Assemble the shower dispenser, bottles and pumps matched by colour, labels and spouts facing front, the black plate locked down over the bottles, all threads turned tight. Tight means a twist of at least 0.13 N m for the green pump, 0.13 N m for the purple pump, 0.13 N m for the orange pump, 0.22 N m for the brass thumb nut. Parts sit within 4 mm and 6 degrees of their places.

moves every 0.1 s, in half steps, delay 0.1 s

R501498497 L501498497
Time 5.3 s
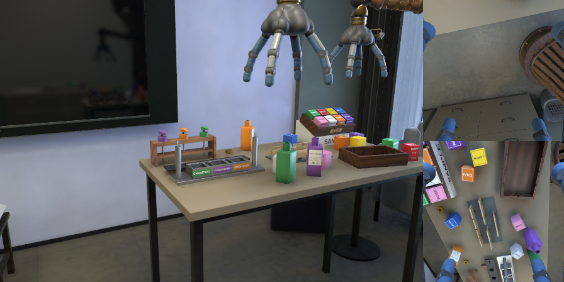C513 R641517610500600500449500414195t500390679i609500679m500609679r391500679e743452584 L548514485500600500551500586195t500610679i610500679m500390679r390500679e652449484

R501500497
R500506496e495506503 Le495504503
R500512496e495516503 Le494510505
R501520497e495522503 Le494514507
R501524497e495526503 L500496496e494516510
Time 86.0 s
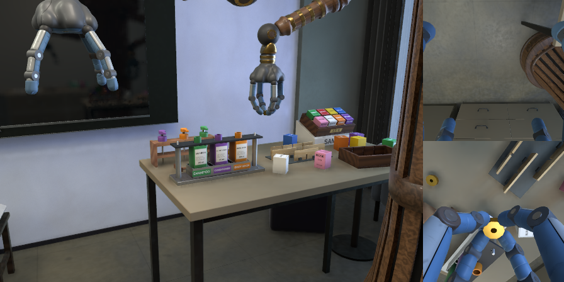C513 R551552590500600500540500408024t500479679i522500678m500523679r478500679e641429598 L420514450500600500534500594195t500610679i610500679m500390679r390500679e519456480

R463498416497400499500
R463502420497400499500
R467510429500400500500
R479520450500414500500
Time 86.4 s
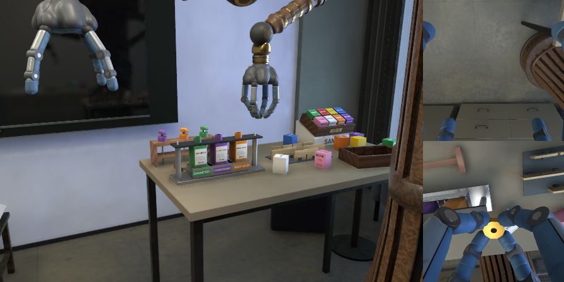C513 R541553571501600500596500472024t500479679i522500678m500523679r478500679e615421606 L420514450500600500534500594195t500610679i610500679m500390679r390500679e519456480

R490528474498436501500
R498520490498464501500
R503506496
R504498498500498500500
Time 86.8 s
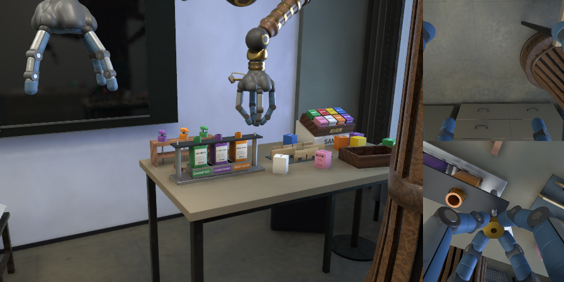C513 R539557566500600500599500512024t500479679i522500678m500523679r478500679e606419607 L420514450500600500534500594195t500610679i610500679m500390679r390500679e520456480

hold
hold
R498508496
R498522496
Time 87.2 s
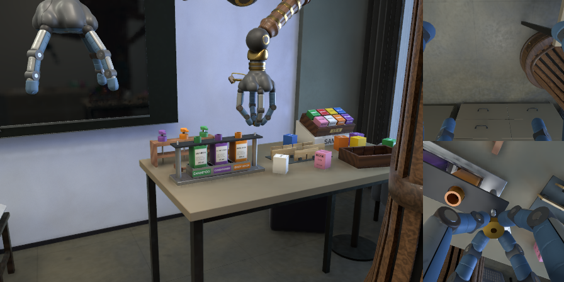C513 R539558566500600500599500513024t500479679i522500678m500523679r478500679e606419607 L420514450500600500534500594195t500610679i610500679m500390679r390500679e519456480

R499526498
R499520498
R499516498t499514492m498478487
R501512497
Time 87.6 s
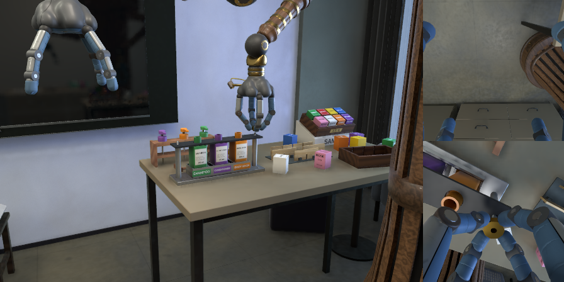C513 R539563566501600500599499513024t500479679i522500678m500523679r478500679e605423606 L420514450500600500534500594195t500610679i610500679m500390679r390500679e519456480

R503510496
R503510496
R501508497
hold
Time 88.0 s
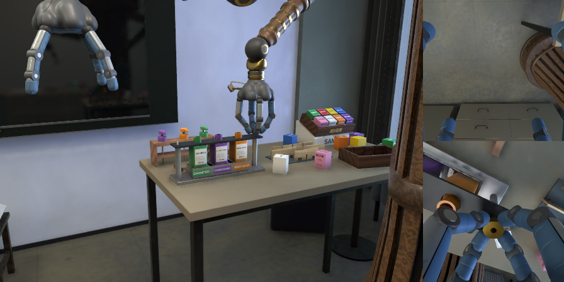C513 R539566566500600500599500513024t500479679i522500678m500522679r478500678e604425606 L420514450500600500534500594195t500610679i610500679m500390679r390500679e519456480

hold
R502500495
R502500495500502500500t499515492i481500489m498477487r522500488
R502500495500508500500t499515492
R504500494500518500500t499515492
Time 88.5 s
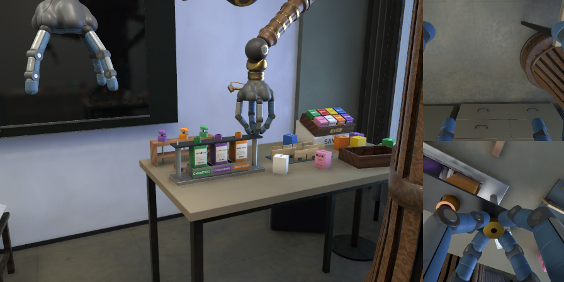C513 R539566566500600500599500511024t500479679i522500678m500523679r478500679e605425606 L420514450500600500534500594195t500610679i610500679m500390679r390500679e519456480

R504500494500540500500t499515492e532534489
R502500495500562500500
R502500495500584500500
R502500495500600500500
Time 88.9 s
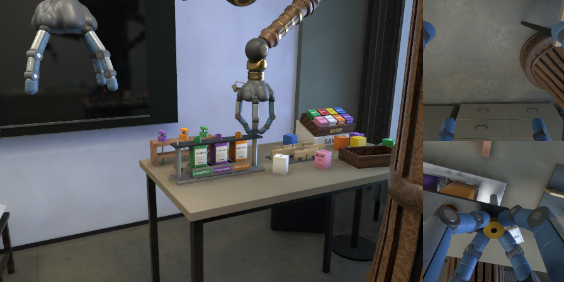C513 R539566566500600500599500484024t500479679i522500678m500523679r478500678e611431604 L420514450500600500534500594195t500610679i610500679m500390679r390500679e519456480

R502500495500606500500e568580457
R502502495500608500500
R502502495500608500500
R502500495500608500500e551582439
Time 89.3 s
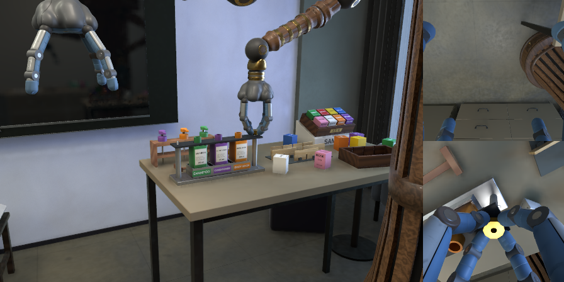C513 R539566567500600500559500419024t500479679i522500678m500522679r478500678e626446595 L420513450500600500534500594195t500610679i610500679m500390679r390500679e519456480

R501502493502608499500
R501502493502608499500
R502500495500608500500e531582421
R502500495500608500500
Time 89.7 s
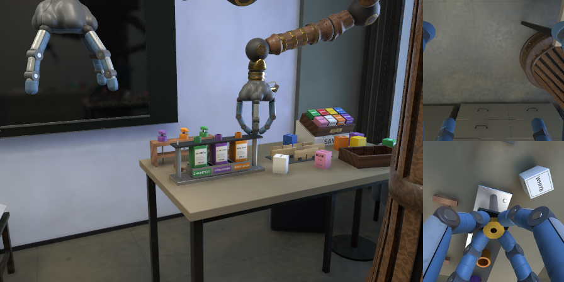C513 R539566567500600500473500404024t500479679i522500678m500522679r478500679e639467577 L420514450500600500534500594195t500610679i610500679m500390679r390500679e519456480

R502502495500608500500
R500502496500608500500e508576408
R500500496499608498500
R500500496501606497500e492570402
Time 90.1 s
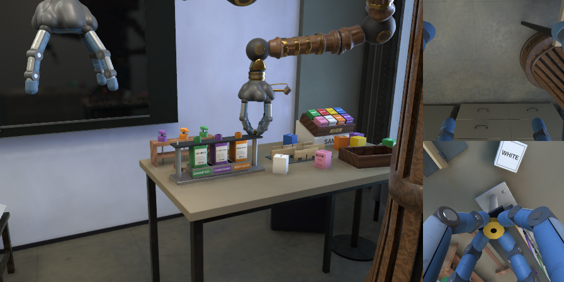C513 R539566566500600500417499445024t500479679i522500678m500522679r478500679e642479563 L420513450500600500534500594195t500610679i610500679m500390679r390500679e519456480

R500502496502602499500e488552422
R500500496500598500500e491526462
R500500496500594500500e493508490
R500502496500592500500e493502499
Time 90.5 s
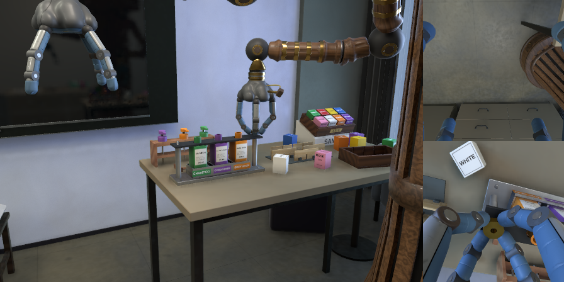C513 R539566566500600500402500518024t500479679i522500678m500523679r478500679e642489547 L420514450500600500534500594195t500610679i610500679m500390679r390500679e519456480

R500500496500592500500e494500501
R501500497500594500500e495502503
R501500497500594500500t499516491r523499487e496502502
R501500497500592500500t499516491e496500502
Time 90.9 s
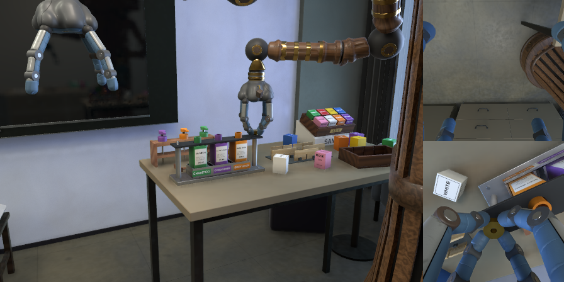C513 R539566566500600500437500578024t500479679i522500678m500523679r478500679e641490547 L420514450500600500534500594195t500610679i610500679m500390679r390500679e519456480

R501500497500592500500t499516491e496500502
R501500497500592500500t499515491e498500501
R503500496501592502500t499515492e498500501
R503500496501594502500t499515492e498500501
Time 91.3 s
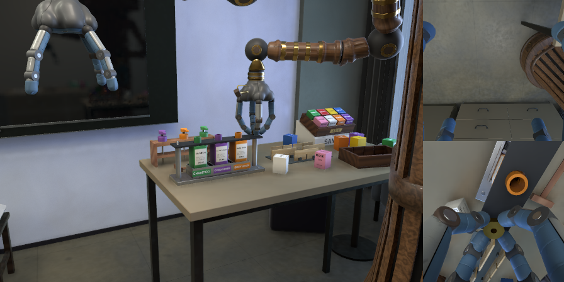C513 R539566566501600499502501600024t500479679i522500678m500523679r478500679e641490547 L420514450500600500534500594195t500610679i610500679m500390679r390500679e519456480

R503500496500594500500t499515492e496502502
R503500496500592500500t499515492e494502501
R503500496500592500500t499515492e496500500
R503500496500590500500t499512494i484500492m499482491r518499491e496500502
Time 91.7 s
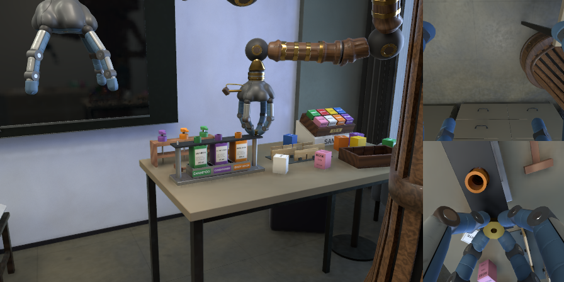C513 R539566566500600500566500575024t500479679i522500678m500523679r478500679e641490547 L420514450500600500534500594195t500610679i610500679m500390679r390500679e519456480

R503500496500580500500t500505498i494500497m499493497r507500497e495500503
R503500496502564499500t500499500i501500500m500501500r499500500e495500504
R503500496502534499500r499500500e498494514
R503500496500504500500t500499500i501501500m499502500r498500500e499484531
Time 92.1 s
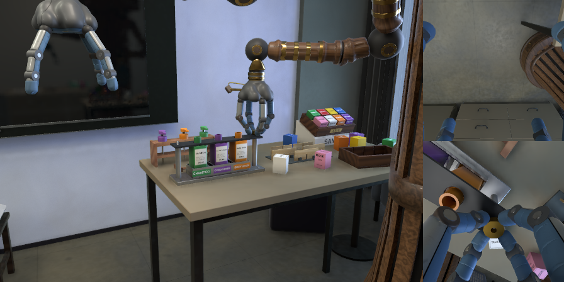C513 R539566566500600500597500524026t500478679i523500678m501523679r477500679e641490547 L420513450500600500534500594195t500610679i610500679m500390679r390500679e519456480

R503498496500474500500t500498500i501501500m499502500r498500500e500464557
R503498496500452500500t500495500i504501500m499505500r495500500
R501498497498426501500t500494499i506500500m500504500e495450573
R501498497498404501500t500496499i506499500
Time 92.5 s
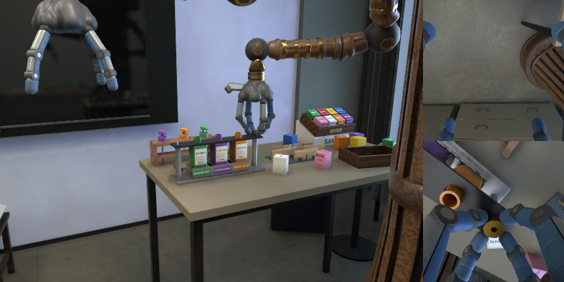C513 R539566566501600500592499538032t500475679i526501679m500526679r475500679e642483557 L420513450500600500534500594195t500610679i610500679m500390679r390500679e519456480

R502496499500394500500i502499500e480426593
R501498497500392500500i499500500r499500500
R499498498498398501500
R501498497498410501500
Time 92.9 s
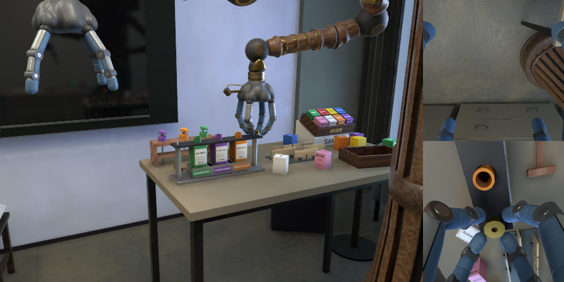C513 R539566566501600501540499592039t500471678i530500679m500529679r472500679e639468576 L420513450500600500534500594195t500610679i610500679m500390679r390500679e519456480

R501496497498414501500e472450549
R501496497498404501500
R501498497498396501500
R501498497500392500500e440422559
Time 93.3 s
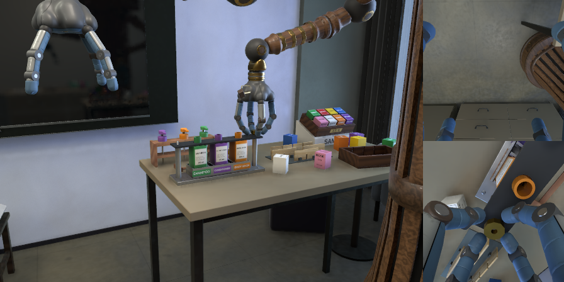C513 R539566566500600500470500596039t500471678i529500679m500529679r471500679e632456588 L420514450500600500534500594195t500610679i610500679m500390679r390500679e519456480

R501498497500392500500
R499498498498392501500
R501498497497392499500e423422543
R502496499500392500500
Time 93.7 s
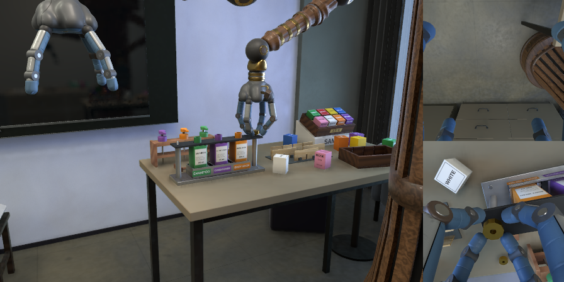C513 R539566566500600500406500533039t500471678i529500679m500529679r471500679e615435602 L420514450500600500534500594195t500610679i610500679m500390679r390500679e519456480

R501496497500392500500
R501498497499392498500e406426520
R501498497499392498500
R501496497500398500500
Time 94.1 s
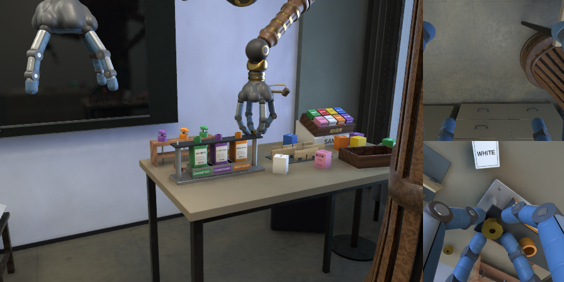C513 R539566566500600500407500463039t500471678i529500679m500529679r471500679e601423606 L420513450500600500534500594195t500610679i610500679m500390679r390500679e519456480

R501498497500404500500e454468502
R503498496500406500500e484494499
R503498496500406500500e497502499
R503498496500406500500e497502499
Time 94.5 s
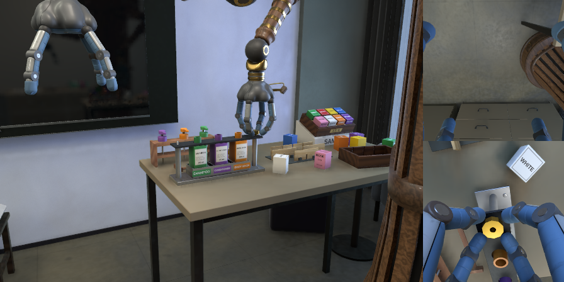C513 R539566566500600500458500409039t500471678i529500679m500529679r471500679e591415607 L420514450500600500534500594195t500610679i610500679m500390679r390500679e520456480

R501498497500406500500e495504498
R501498497500406500500e496500500
R499498498500406500500e496500500
R501498497500404500500e497502499
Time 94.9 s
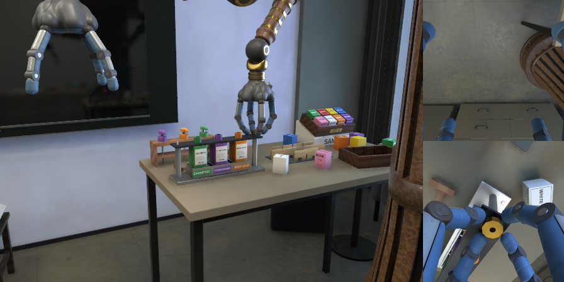C513 R539566566500600500528500404039t500471678i529500679m500529679r471500679e591415607 L420514450500600500534500594195t500610679i610500679m500390679r390500679e519456480

R501498497500404500500e497502499
R503498496500406500500e497502499
R503498496500414500500e497504499
R501498497501426502500m500499500r501500500e497502499
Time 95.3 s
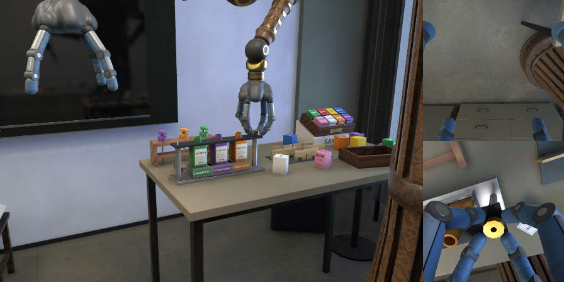C513 R539566566501600500585499447039t500471678i529500679m500529679r471500679e591415607 L420514450500600500534500594195t500610679i610500679m500390679r390500679e519456480

R501498497501448502500t500504501i496500501m500494500r505500500e496498500
R501498497500470500500e493500499
R500498496500486500500t500505500i495500500m500494500r506500500
Rt500506500i494500500m500494500r506500500
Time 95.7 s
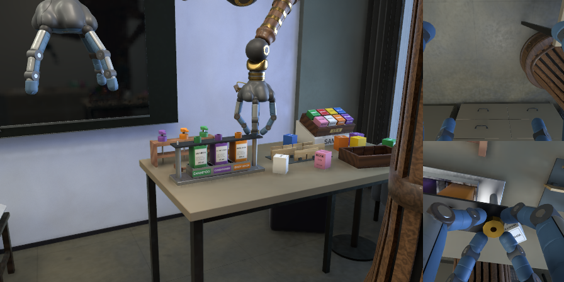C513 R539566566500600500599500486032t500473679i527500680m500525679r474500679e591415607 L420514450500600500534500594195t500610679i610500679m500390679r390500679e519456480

R501498497t500506499i498500499m500498499r506500499
Rt500501499i497500498m500497498r502500499
Rt500506496i488499494m500488494r510500495
Rt500512493i481499490m500480490r517500490
